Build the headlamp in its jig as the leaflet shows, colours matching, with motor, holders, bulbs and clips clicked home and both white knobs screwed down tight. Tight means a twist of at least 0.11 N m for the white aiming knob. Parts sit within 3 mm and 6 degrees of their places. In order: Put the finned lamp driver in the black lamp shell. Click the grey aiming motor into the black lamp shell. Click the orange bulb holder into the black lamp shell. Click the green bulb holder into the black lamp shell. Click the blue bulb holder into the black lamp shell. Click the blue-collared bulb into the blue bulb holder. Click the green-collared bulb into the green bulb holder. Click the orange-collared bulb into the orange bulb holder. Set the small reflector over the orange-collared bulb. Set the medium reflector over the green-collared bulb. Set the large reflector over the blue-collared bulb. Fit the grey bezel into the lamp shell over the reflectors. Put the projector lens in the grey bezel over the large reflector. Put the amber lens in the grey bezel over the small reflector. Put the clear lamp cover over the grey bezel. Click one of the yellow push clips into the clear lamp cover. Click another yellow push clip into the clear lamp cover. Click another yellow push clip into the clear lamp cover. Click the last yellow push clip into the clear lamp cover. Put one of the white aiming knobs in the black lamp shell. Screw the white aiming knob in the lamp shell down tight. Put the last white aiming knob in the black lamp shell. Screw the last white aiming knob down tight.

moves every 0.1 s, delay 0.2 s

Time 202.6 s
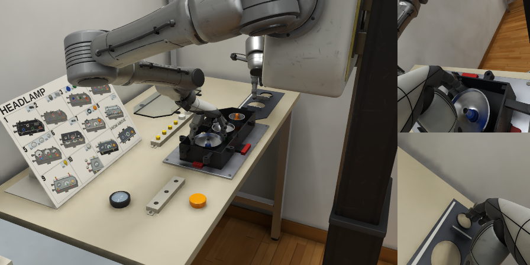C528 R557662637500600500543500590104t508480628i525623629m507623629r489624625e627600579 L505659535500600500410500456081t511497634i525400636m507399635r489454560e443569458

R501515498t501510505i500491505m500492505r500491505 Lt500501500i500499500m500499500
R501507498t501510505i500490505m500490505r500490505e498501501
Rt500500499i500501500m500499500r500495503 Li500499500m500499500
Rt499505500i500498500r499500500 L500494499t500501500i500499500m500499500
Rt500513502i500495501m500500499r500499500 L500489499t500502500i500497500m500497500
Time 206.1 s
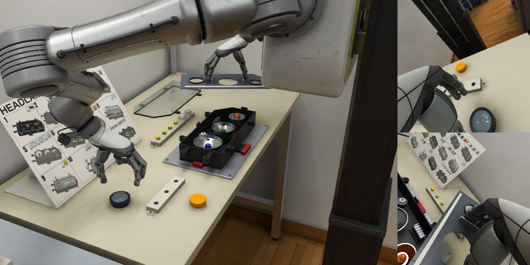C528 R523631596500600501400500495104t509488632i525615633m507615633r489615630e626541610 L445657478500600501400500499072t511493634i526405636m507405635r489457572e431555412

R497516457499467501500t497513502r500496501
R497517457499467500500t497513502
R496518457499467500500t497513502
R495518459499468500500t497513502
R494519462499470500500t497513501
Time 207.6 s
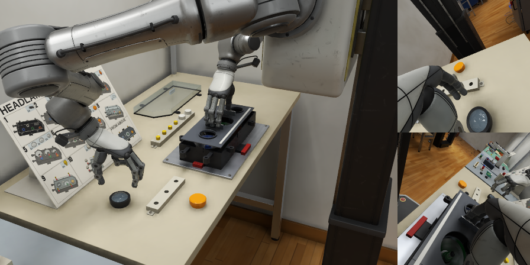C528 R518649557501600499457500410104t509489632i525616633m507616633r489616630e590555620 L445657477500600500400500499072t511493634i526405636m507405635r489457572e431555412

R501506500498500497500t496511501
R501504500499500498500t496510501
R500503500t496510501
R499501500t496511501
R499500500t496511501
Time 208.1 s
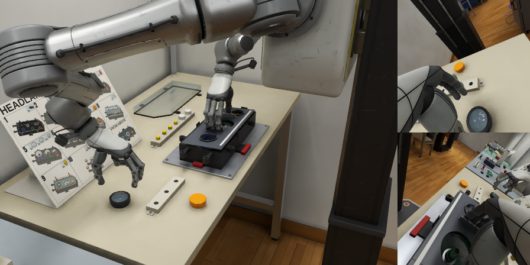C528 R518653558507600496456500410104t509489632i525616633m507616633r489616631e588556620 L445657477500600500400500499072t511493634i526405636m507405635r489457572e431555412

R499500500501500501500t496511501
R500501499502500502500t496510501
R501502499503500504500t496510501r500493502
R502503498503500504500t496510501
R502503498502500503500t496511501
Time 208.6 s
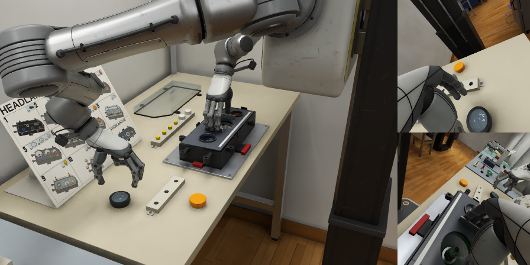C528 R518654558505600497456500410104t509489632i525616633m507616633r489615630e589557620 L445657477500600500400500499072t511493634i526405636m507405635r489457572e431555412

R502503498502500502500t496511501m500496501
Rt496511501
Rt496511501
Rt496511501r501492502
Rt496511501
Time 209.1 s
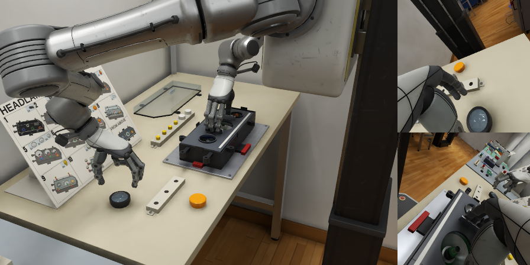C528 R518654558500600500457500410104t509489632i525616633m507616633r489615631e591558619 L445657477500600500400500499072t511493634i526405636m507405635r489457572e431555412

Rt496511501
R502499499t496511501
R502496499t496511501
R501493499t496511501
R500491499t496510501i499489503r500492502
Rt496511501
Rt496511501
Rt496511501
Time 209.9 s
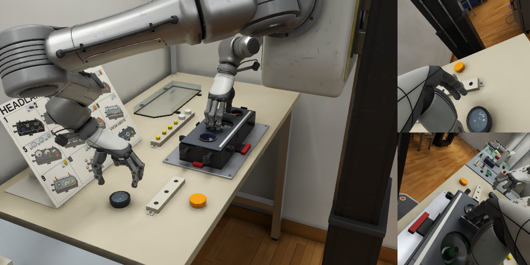C528 R518652558500600500456500410104t509489632i525616633m507616633r489615631e591556620 L445657477500600500400500499072t511493634i526405636m507405635r489457572e431555412

Rt496511501
Rt496511501
R501499498498500497500t496511501
R501499498497500493500t496511501
R500501499497500494500t496511501i500489503
R499502499t496511501
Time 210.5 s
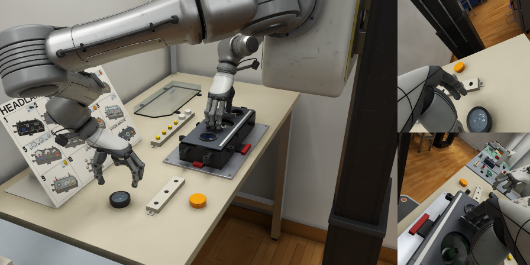C528 R519652558505600498457500410104t509489632i525616633m507616633r489615631e589556620 L445657477500600500400500499072t511493634i526405636m507405635r489457572e431555412

R499502500t496511501
R499500500t496511501
R499500499501500501500t496511501
R500501499501500502500t496511501
R501502498502500504500t496511501
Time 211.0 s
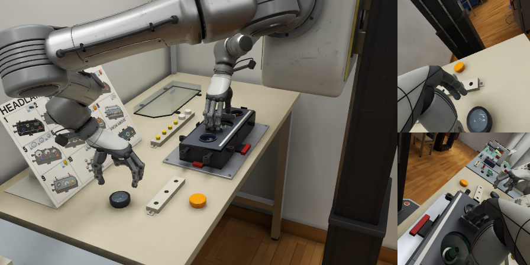C528 R518653558507600497457500410104t509489632i525616633m507616633r489615631e587556620 L445657477500600500400500499072t511493634i526405636m507405635r489457572e431555412

R502502498502500505500t496511501
R502502498502500504500t496511501
R502501498502500503500t496511501
Rt496511501
R501500498t496511501
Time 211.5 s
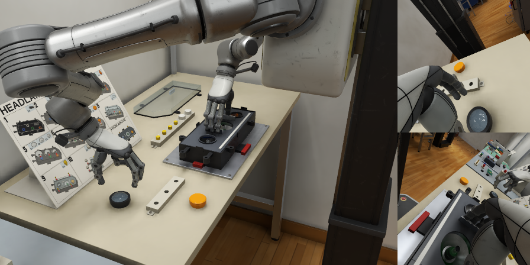C528 R518655558501600500457501410104t509489632i525616633m507616633r489615631e590558619 L445657477500600500400500499072t511493634i526405636m507405635r489457572e431555412

Rt496511501
Rt496511501i499489503
Rt497508501i499492502m500497500r500494502 L501501499
R501499499t499503500i500497501m500499500r500498501 L501507499
Rt500499500i500501500m500501500r500500499 L501515499
Ri500501500m500501500r500501499 L501521499
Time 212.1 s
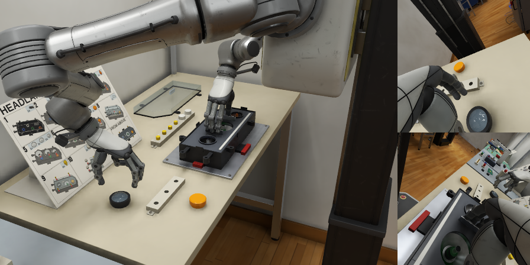C528 R518655558500600501457501410104t509488632i525616633m507616633r489615631e591558619 L445658477500600500400500499072t511493634i526405636m507405635r489457572e431556412

Ri500501499m500501499r500501499 L501524499t500499500i500501500m500502500
Rt500500501i500501499m500502499r500501499 L500521499t501495500i500505500m500505500
R500497499t500498500i500503498m500503498r500503498 L501515499t501492500i500508500m500508500
R501491499t499495498i500507496m500507496r500506497 L501507499t502490500i500510500m500510500
R501485499t499494496i500506496r500505497 Lt502489500i500510500m500511500
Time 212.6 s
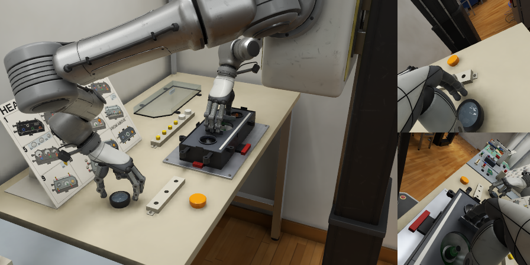C528 R518655558500600501457501410104t508485631i525618631m507619632r489617629e591558619 L445669477500600500400500499063t512489634i526410636m507410635r489457572e433564415

R501482499499500500500t500497497i500503498m500503498r500502499 Lt500497500i500502500m500501500r500500499
R500482498 Lt500494499i500502499m500501499r500500497
R500488499t500501500i500498501m500498501 Lt500489498i499504499m500503498
Ri500497502m500497502 Lt500490499r500500497
Lt500490499i499507500m500506500r500500497
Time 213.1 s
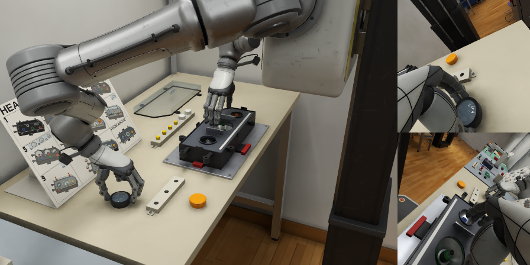C528 R518647558500600500457500410104t508481628i525623628m507623629r489622627e592553620 L445670477500600500400500499050t513482634i526416635m507416635r489457569e433564415

R501500498t500501500 Lt500490499r500500497
Lt500489499r500500497
Lt500489499r500500497
Lt500489499r500499497
Rt500501501i500499501r500498500 Lt500489498r500499497
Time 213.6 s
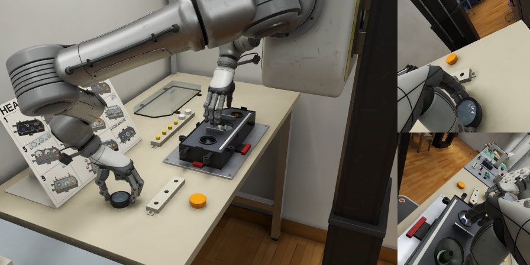C528 R518647558500600500457500410104t508482628i525621630m507621631r489622627e592553620 L445670477500600500400500499049t513482634i526416636m507417635r489456565e433564415

Rt500503503i500496503m500498502r499475502 Lt500489498
Rt501507504i500493504m500495503r498442490 Lt500489498r500499498
Ri500493504m500493504r500429457 Lt500489499
Rt501505502m500494503r502453448 Lt500489499r500498499
Rr502482463 Lt500489499
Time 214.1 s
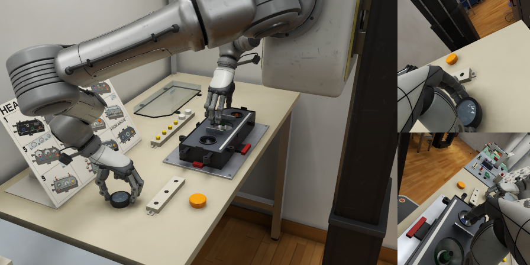C528 R518647558500600500457500410104t508488632i525615634m507616634r487560613e592553620 L445670477500600500400500499049t513482634i526416636m507417636r489455561e433564415

Lt500489499
Rr500499493 Lt500489498
R500499500t501504501i501500500m500498500r500501495 L500498499t500489498
R497498506500504500500t501508501i501497500m500495500r500501496 L501492499t500489498e497493502
R492496514500508500500t502510501i500493500m500492500 L502484501t500489499
